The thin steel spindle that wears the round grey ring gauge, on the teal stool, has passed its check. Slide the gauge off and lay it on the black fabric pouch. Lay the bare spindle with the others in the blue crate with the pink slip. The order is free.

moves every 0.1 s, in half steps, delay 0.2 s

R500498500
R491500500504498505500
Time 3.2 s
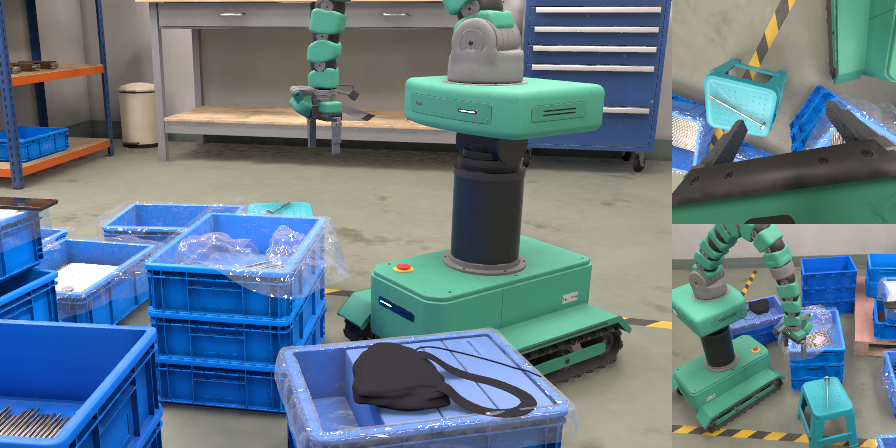C516 R490587737500600501554500416110e503463733

R475504503508496512500
R463508506514490516500
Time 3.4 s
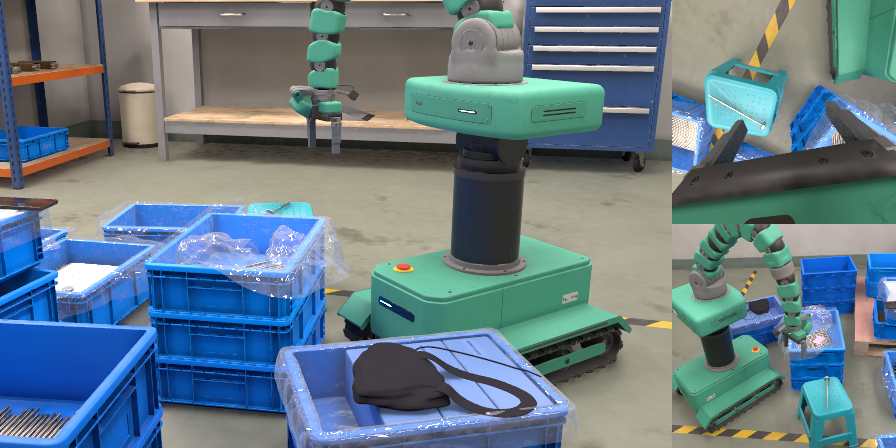C516 R489588737499600502554502416110e503463732

R458508508521484517500
R457510506527480516500
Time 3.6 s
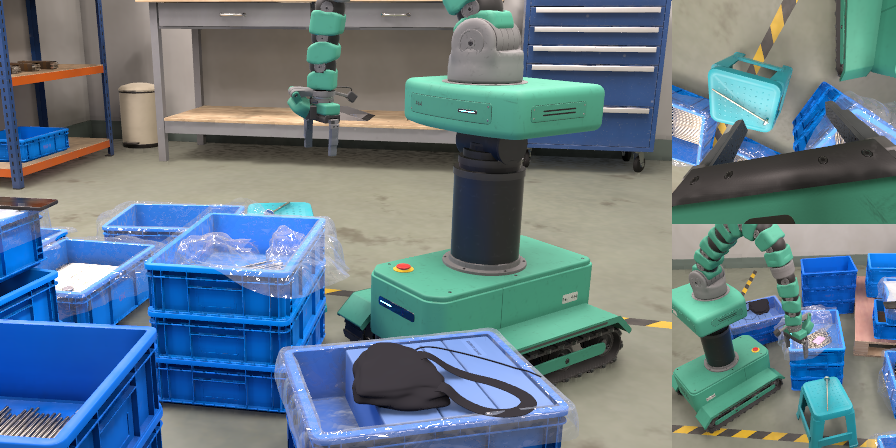C516 R485589738494600506556509418110e500464729

R458510508530480513493
R460510509533480509500
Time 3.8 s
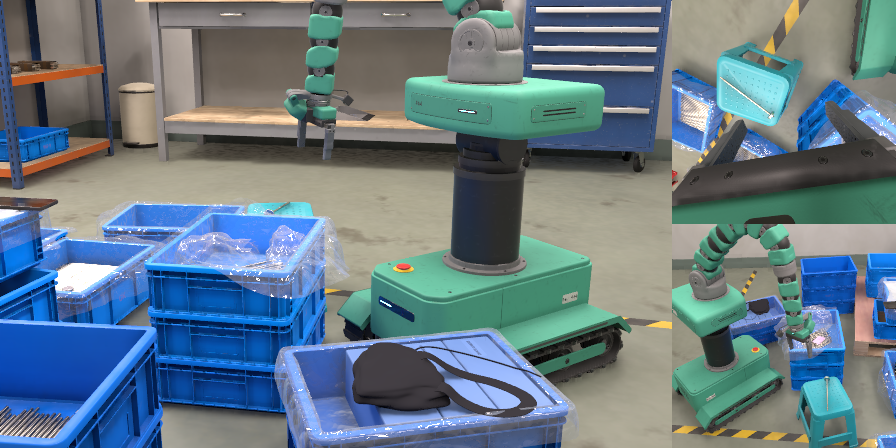C516 R480590739488598515561519424110e494466720

R463508510535482504479
R461512511531480497500
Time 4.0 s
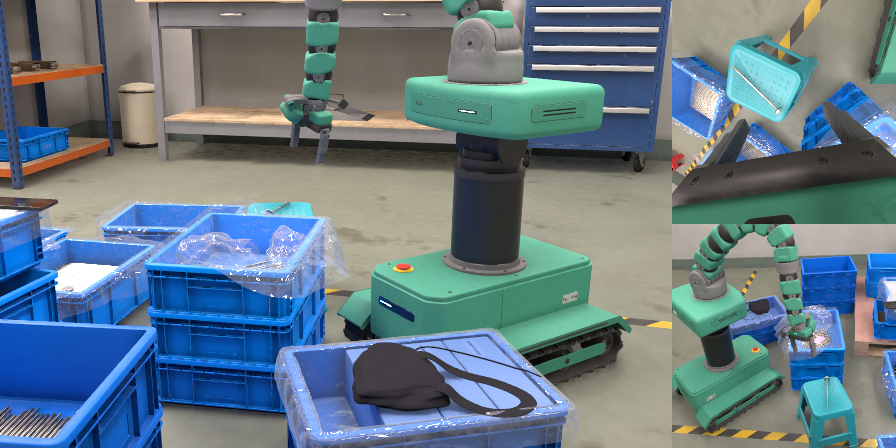C516 R476591740483595525566530431103e488470707

R458516508525478487479
R454522505519478478500
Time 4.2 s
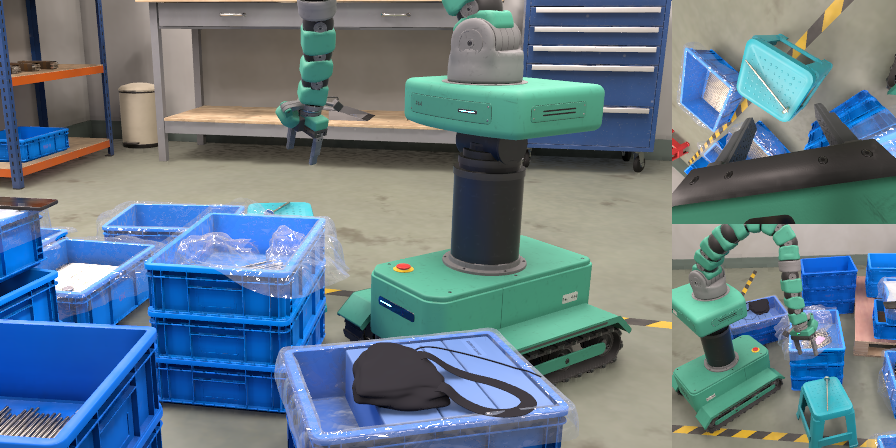C516 R472593741482592534571536440082e484476695

R455526503513478474490
R459530501510476474500e482540499
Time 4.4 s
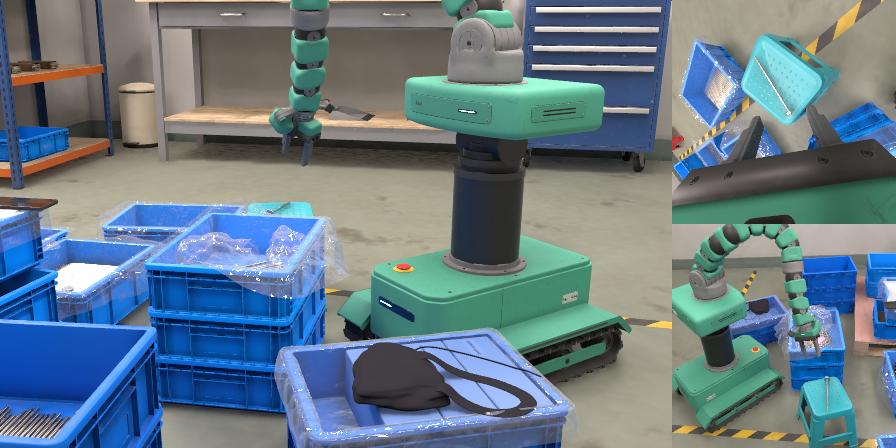C516 R467595741487591539578534448061e481480691

R462534500506476471500e487546510
R465538496502476471500e490546526
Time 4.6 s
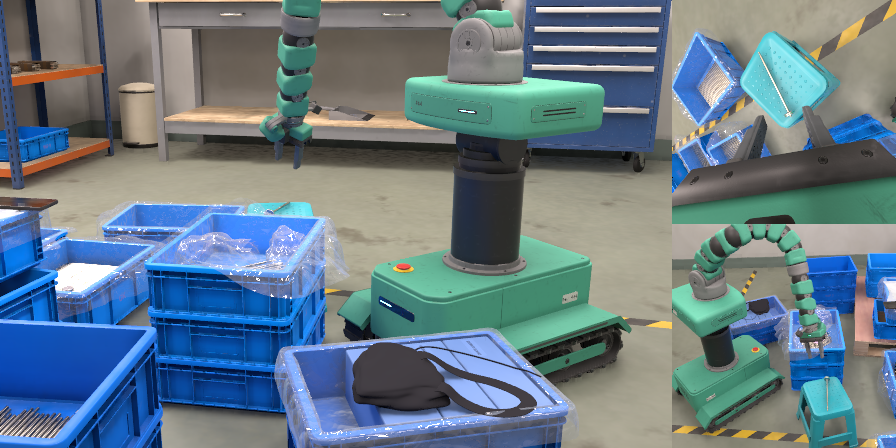C516 R463599742493591542586527456051e479484691

R467540500500476471500
R470538503497478475500
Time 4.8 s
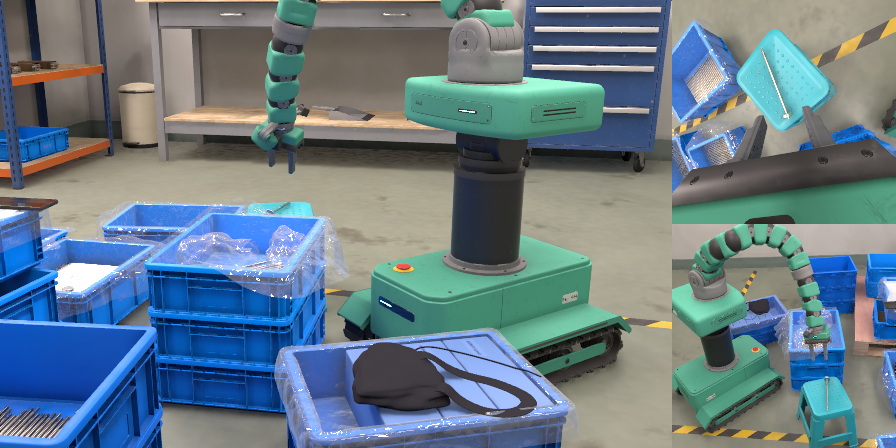C516 R459603741500591542592517464051e477489694

R472538502496482477500
R477530502498488486500
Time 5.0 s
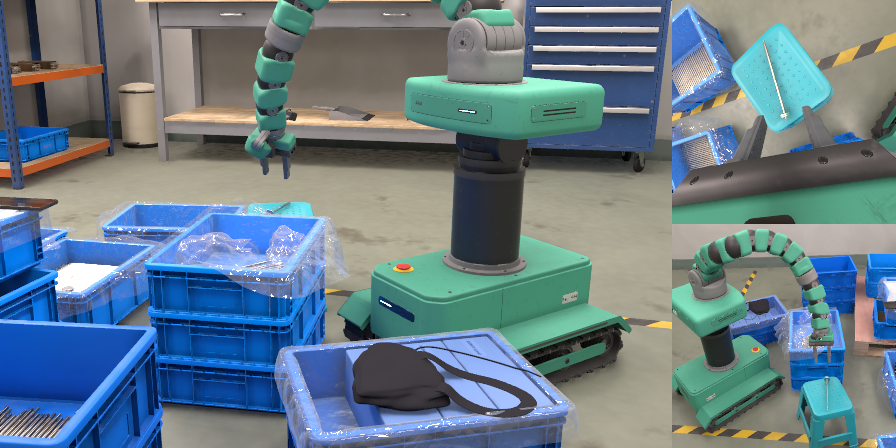C516 R456607741506591542596507471051e476494699

R483522501498492495500
R492510501
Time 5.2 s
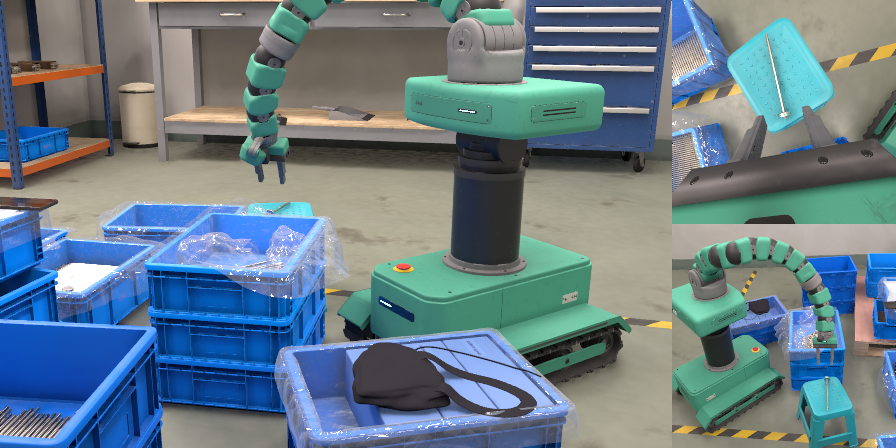C516 R453611741510590542597501476051e475499703

hold
hold
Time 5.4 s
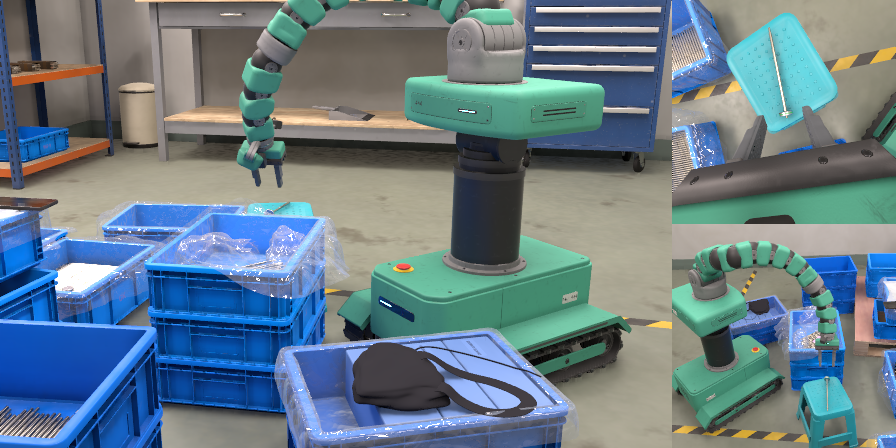C516 R452613741510591541597500477051e475501705

R500498500500500500500
hold
R499502498
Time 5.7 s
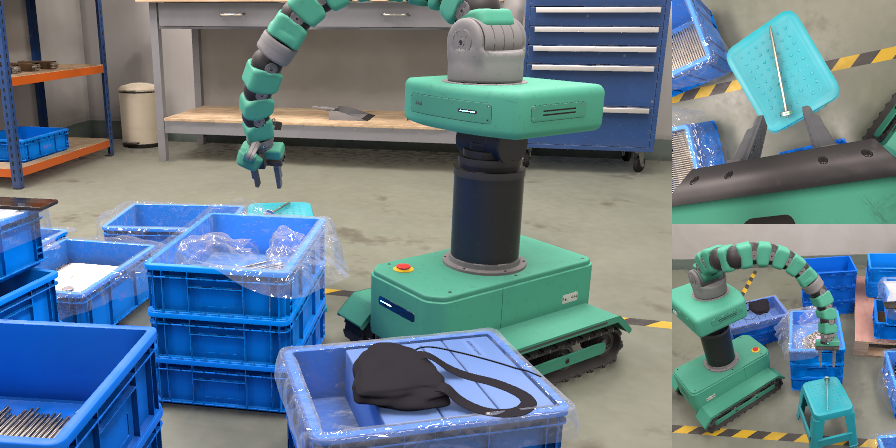C516 R452613742509591541597500477051e475501705

R498520495
R496544491
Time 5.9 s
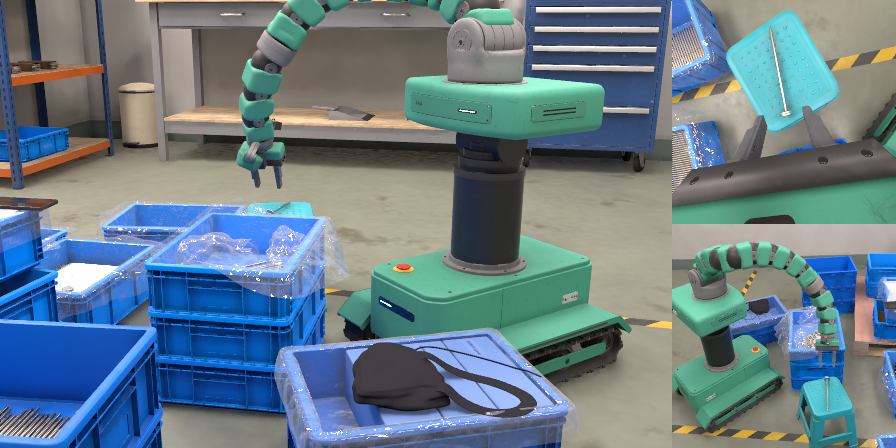C516 R452613741510591541597500477051e475501705

R497562493500502500500
R498570496
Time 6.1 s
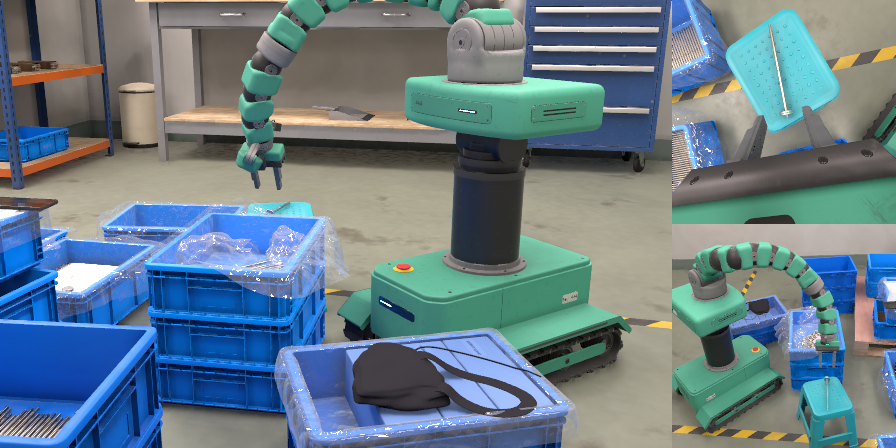C516 R451616741510591541597500477051e474506706

R500562504
R502550510
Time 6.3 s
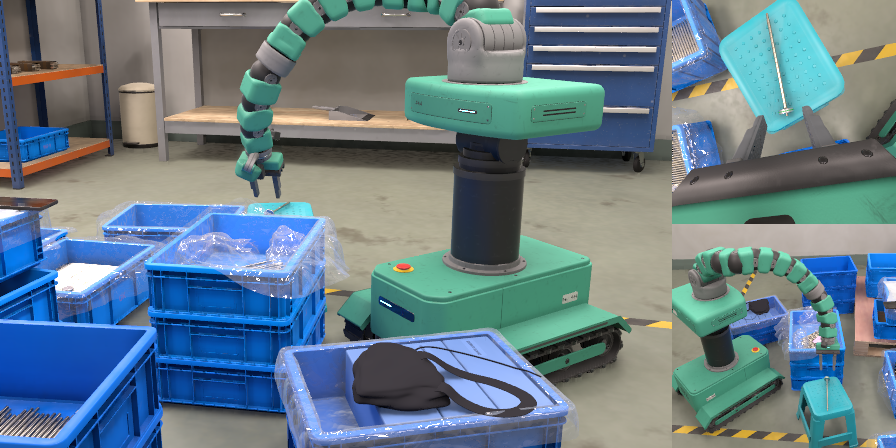C516 R451623740511591541597499476051e474513708

R504532514
R504520509
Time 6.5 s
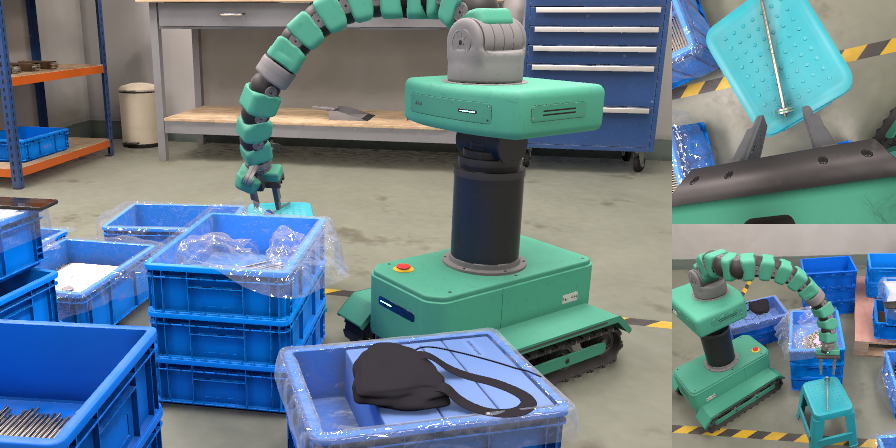C516 R451630741511591541597499476051e474519711

hold
R501500502
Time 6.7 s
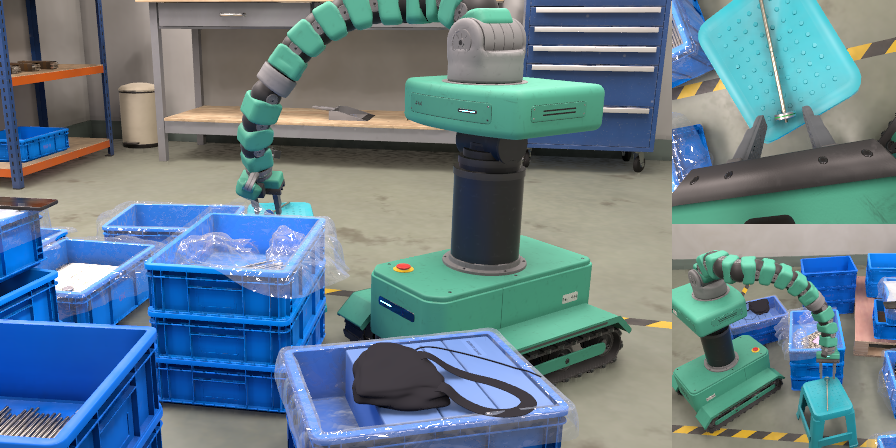C516 R451633742510591541597500476051e475521712

hold
hold
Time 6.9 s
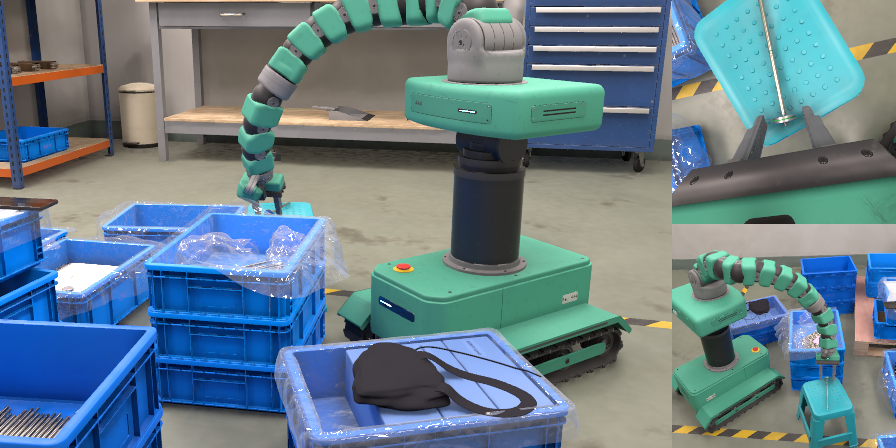C516 R451634743510591541597500476051e475522712

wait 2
R502496499
hold
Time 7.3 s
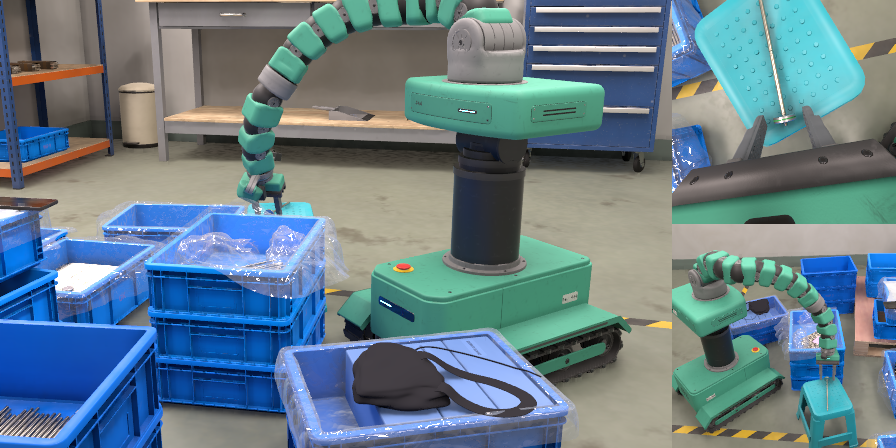C516 R451634743510591541597500476051e475522712

R500496500
hold
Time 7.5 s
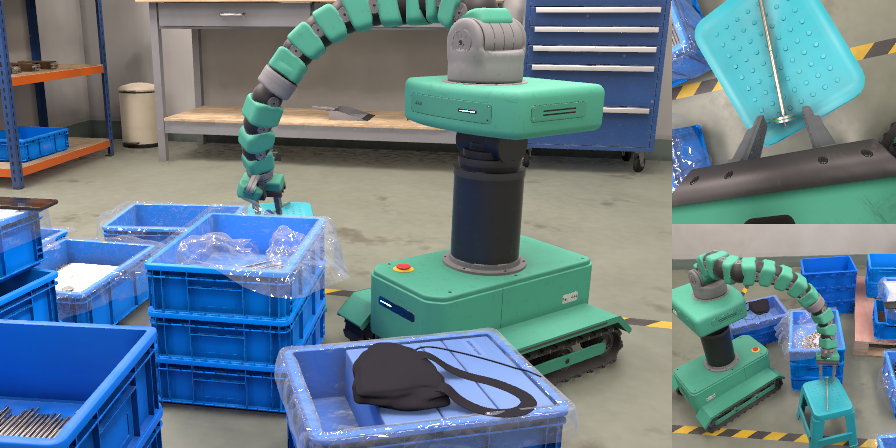C516 R451634742510591541597500476051e475521712

hold
R500498500500500500460
R500498500500500500460
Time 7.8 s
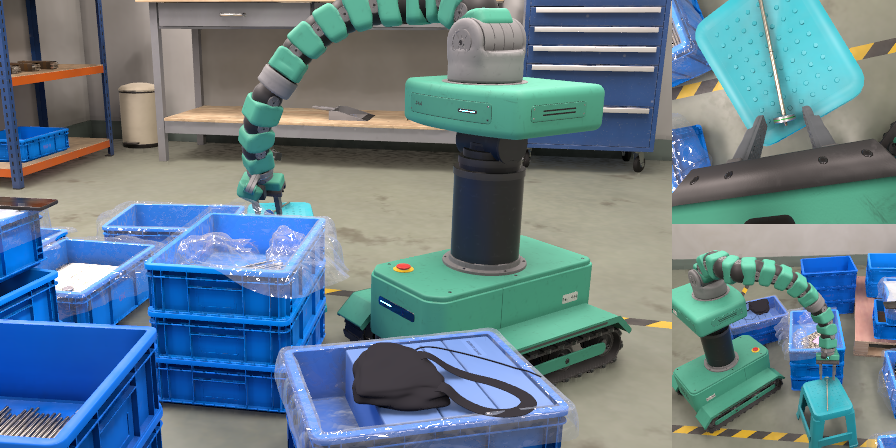C516 R451633742510591541597500476051e475521712

R500498500500500500460
R500498500500500500472
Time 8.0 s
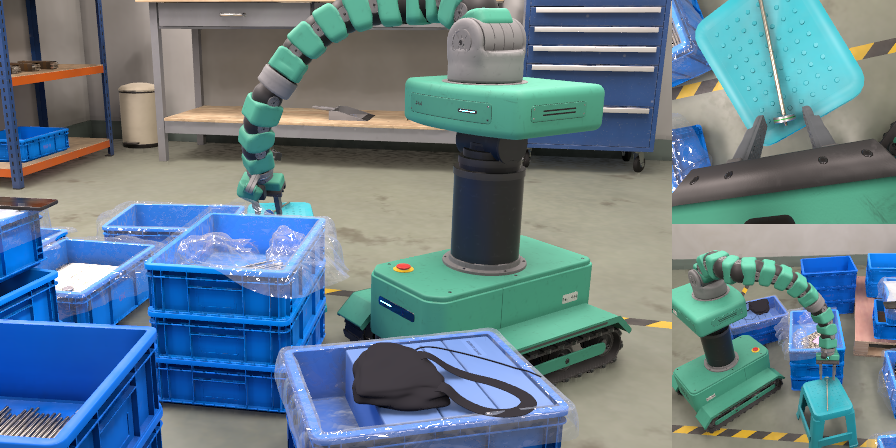C516 R451634742510591541597500476028e475521712

hold
R502494499492500501500
R502488499480500505500
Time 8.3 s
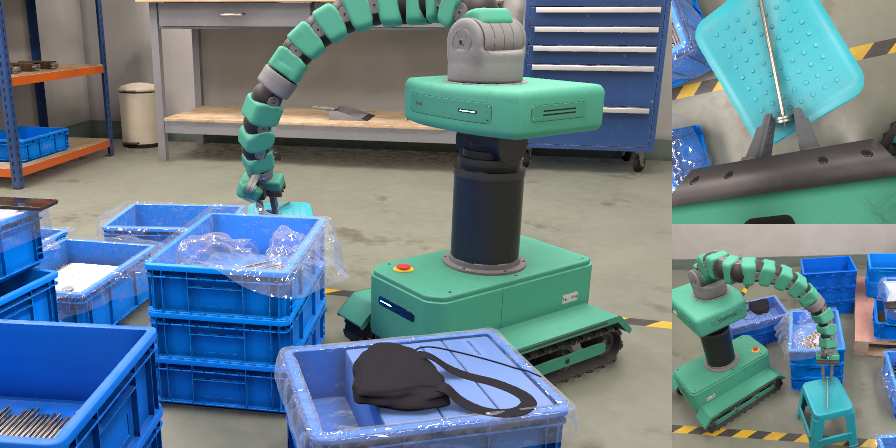C516 R451634742510591541597500476028e475521712

R498488496481500506500
R496492491
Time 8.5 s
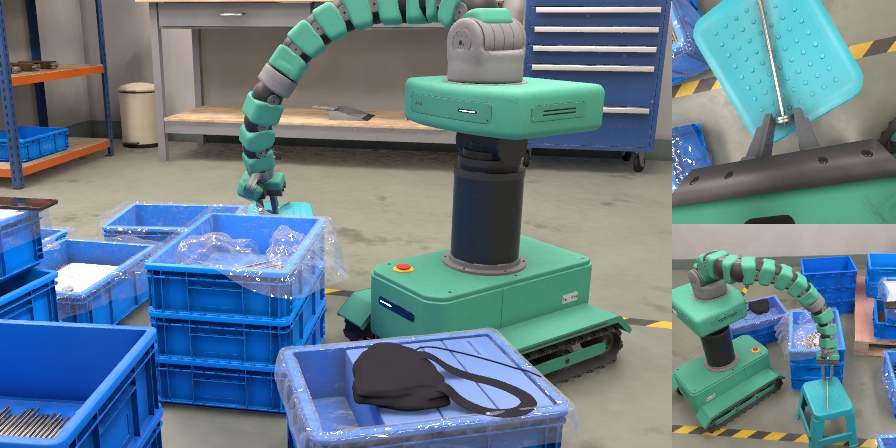C516 R452633742509593535597500477028e475519714

R493492484e505498496
R492492477
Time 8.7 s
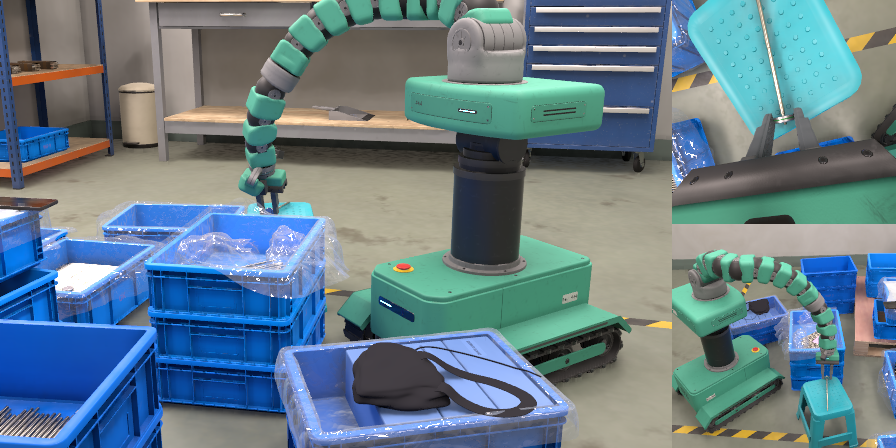C516 R452632741508595532597500477028e476517715

R494494477
R496496476
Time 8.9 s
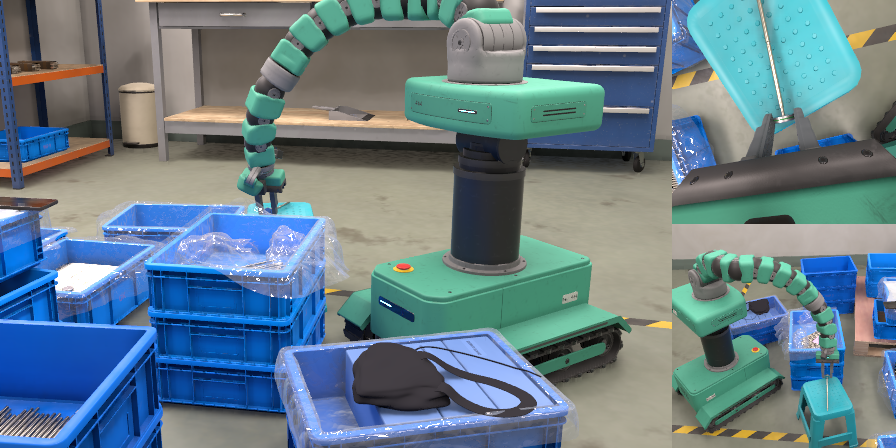C516 R450632739507595531597500477028e476517714

R496496482
hold
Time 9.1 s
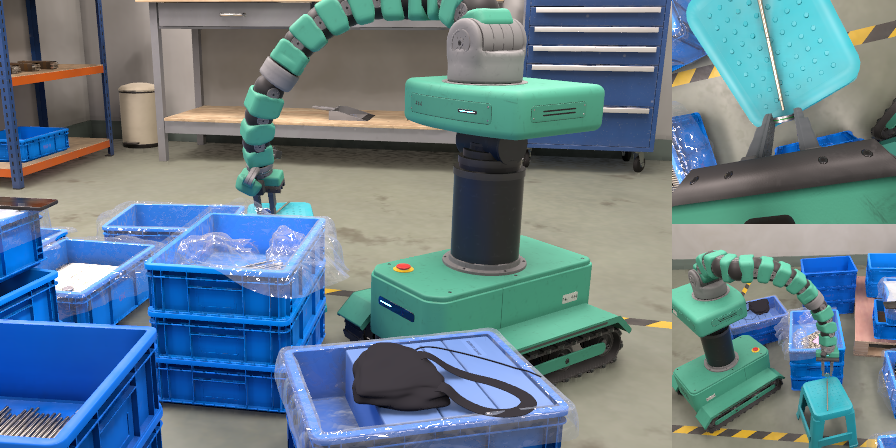C516 R450631736507595532597500477028e475517712

hold
R499494498
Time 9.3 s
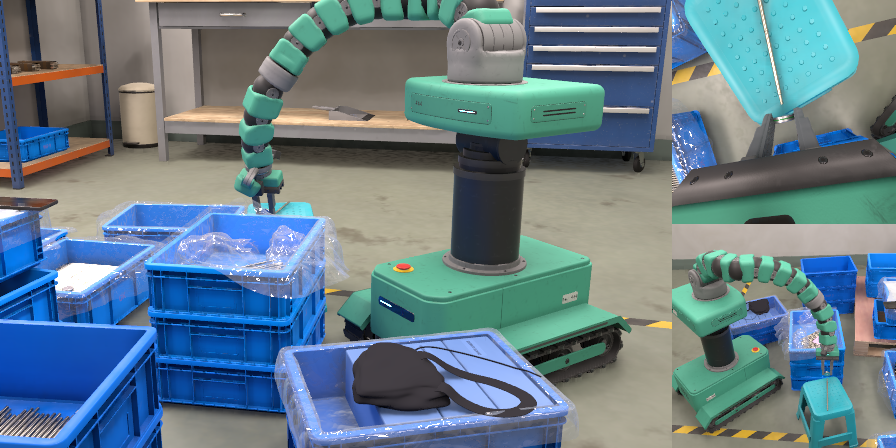C516 R450631735507595532597500477028e475517711

R499472487
R497446475
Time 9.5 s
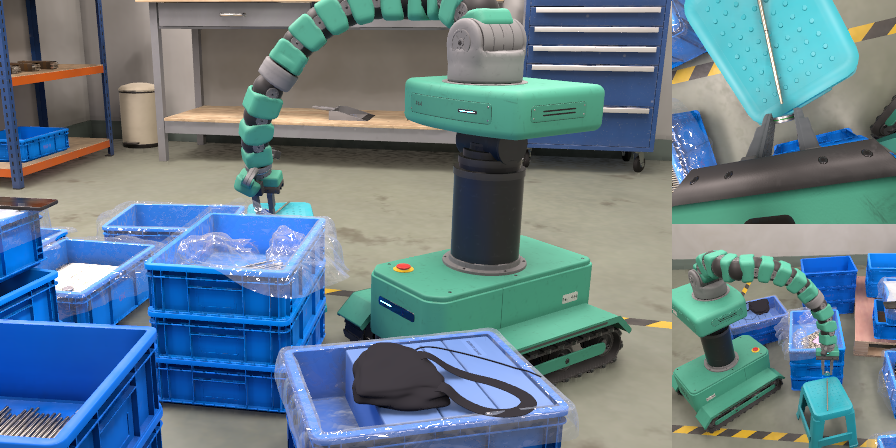C516 R450631735507595531597500477028e475516711

R495422460501500502500e503430448
R496412447501502502500e508422430
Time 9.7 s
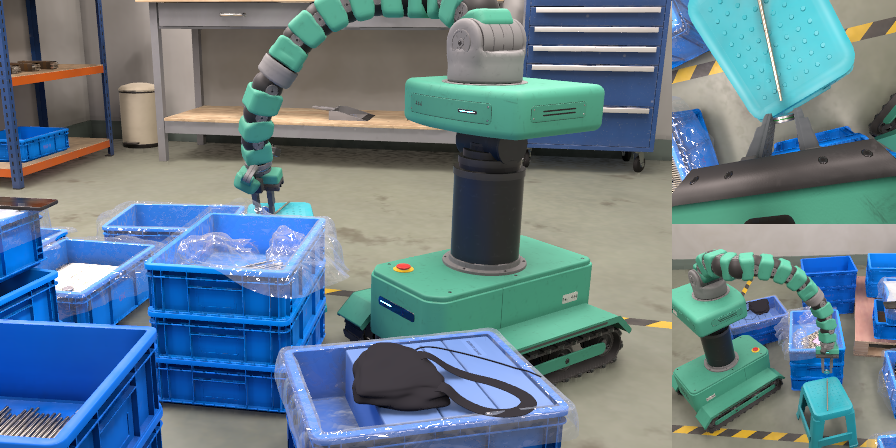C516 R449626733507595532597501477028e475511707

R499416441502502504500e504424412
R499428439502502505500e493428398
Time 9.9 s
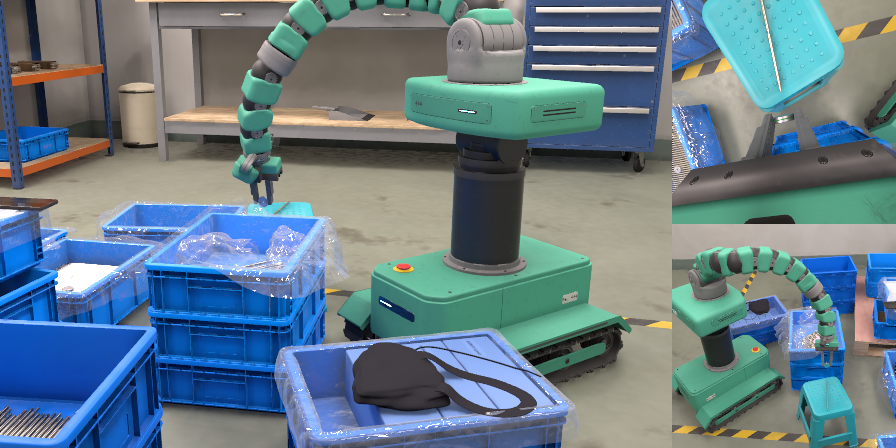C516 R449617727505595532597502477028e476502700

R498434428504504509500
R501436411505506511500
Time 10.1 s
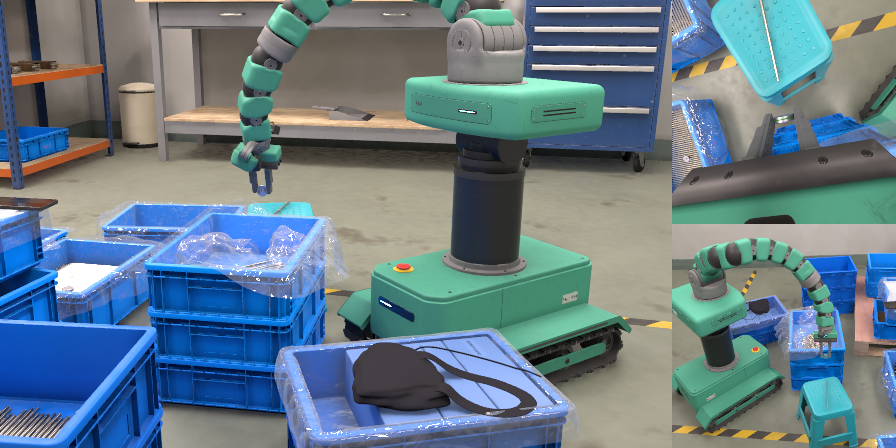C516 R449609721503595532597505476028e475494689

R504446402504504514500
R503460400502504514500
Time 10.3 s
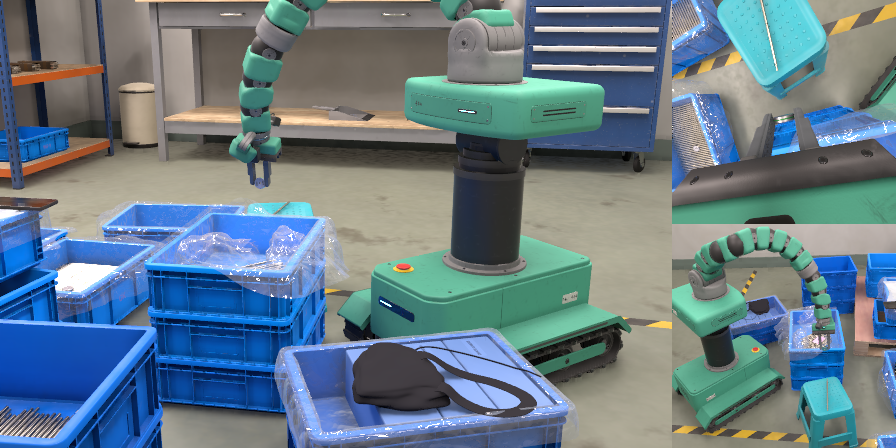C516 R449603712499594534596510474028e476488675

R507472400502504514500
R509482395500504515500
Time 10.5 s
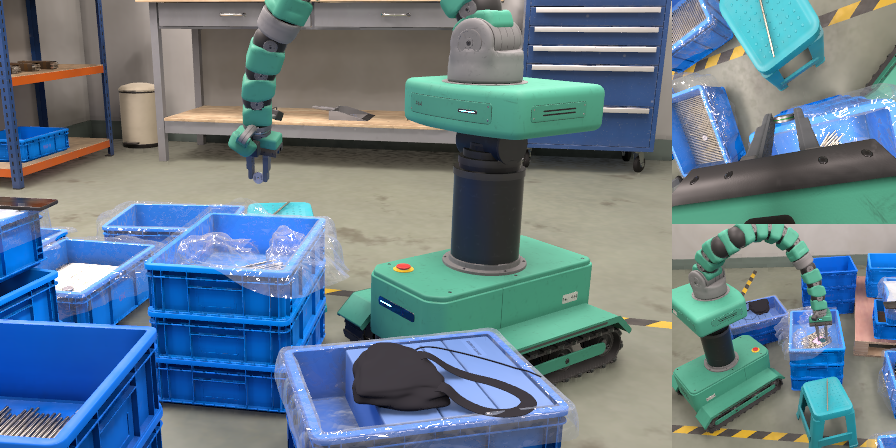C516 R449599701494594534595516473028e477484661

R512492391500504515500
R512496391499504516500
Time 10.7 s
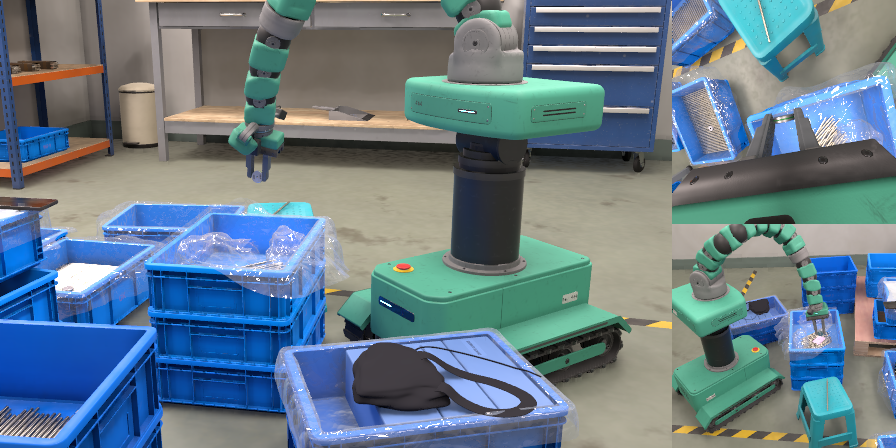C516 R450597690489593534594521472028e479482649

R514498395496504515500
R516498391494502516500
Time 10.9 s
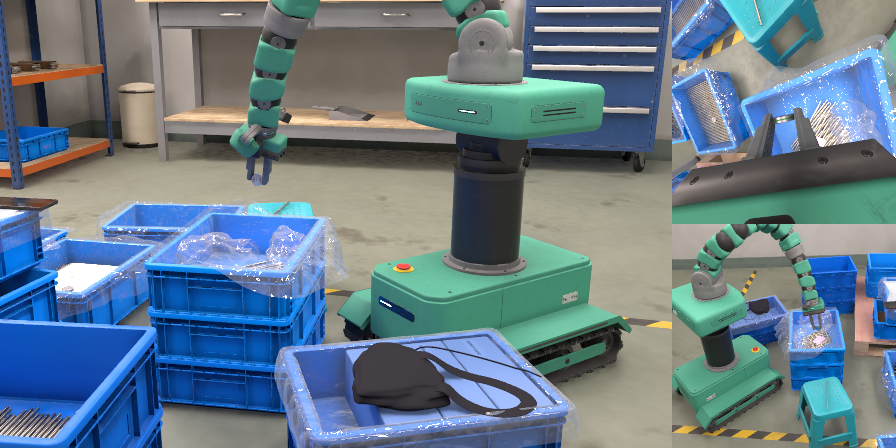C516 R451597679484593534592527470028e481482637

R521498392494502516500
R526498387491504515500
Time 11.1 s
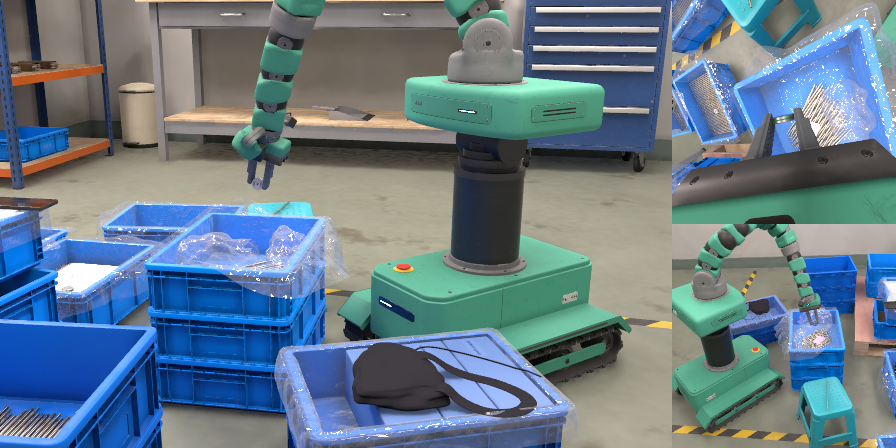C516 R452597667478592532590532469028e484481628

R526498389490504516500
R532498391489502514500
